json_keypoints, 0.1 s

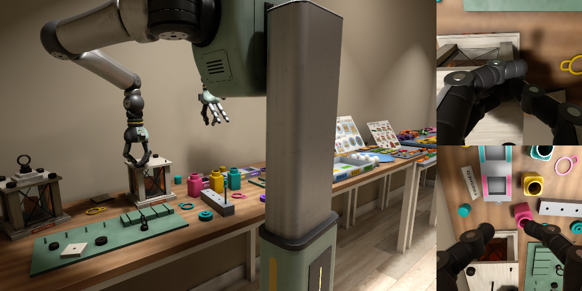R 477 -198 324, -1 0 -100, -100 7 1, 29, tips 0 -24 145, 23 102 129, 0 23 146, -23 101 131. L 508 155 186, 0 1 -100, 22 98 1, 9, tips 0 9 142, 23 7 139, 0 -18 146, -23 -15 147. Base. Camera -416 543 426, 74 -65 -18, -66 -75 -2
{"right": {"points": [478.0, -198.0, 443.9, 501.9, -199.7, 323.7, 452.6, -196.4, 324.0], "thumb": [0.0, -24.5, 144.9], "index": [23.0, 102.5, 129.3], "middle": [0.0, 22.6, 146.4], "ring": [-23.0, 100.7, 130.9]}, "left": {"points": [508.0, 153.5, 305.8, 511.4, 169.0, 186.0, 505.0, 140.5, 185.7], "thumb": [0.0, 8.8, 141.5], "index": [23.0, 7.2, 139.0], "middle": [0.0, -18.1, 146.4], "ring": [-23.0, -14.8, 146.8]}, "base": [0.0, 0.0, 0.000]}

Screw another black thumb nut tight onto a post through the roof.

{"right": {"points": [478.5, -198.2, 443.7, 502.6, -199.6, 323.6, 452.9, -196.3, 323.9], "thumb": [0.0, -25.0, 144.8], "index": [23.0, 101.7, 129.7], "middle": [0.0, 22.4, 146.4], "ring": [-23.0, 103.5, 128.3]}, "left": {"points": [508.9, 153.5, 303.5, 512.3, 162.9, 183.5, 505.9, 144.0, 183.5], "thumb": [0.0, -10.3, 131.5], "index": [23.0, 7.1, 139.0], "middle": [0.0, 2.2, 137.3], "ring": [-23.0, 5.0, 136.9]}, "base": [0.0, -0.1, 0.000]}
